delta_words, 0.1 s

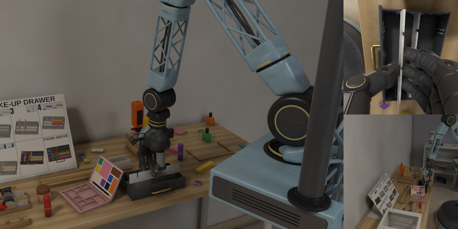R -44 696 1269, -6 99 10, -47 -11 88, 0, tips 0 -11 176, 30 10 178, 0 10 178, -30 10 178. Base. Camera 782, 1 36 93, 100 -3 0

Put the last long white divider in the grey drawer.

R down 3t500511494i500493498m500495498r500493497 B500500500
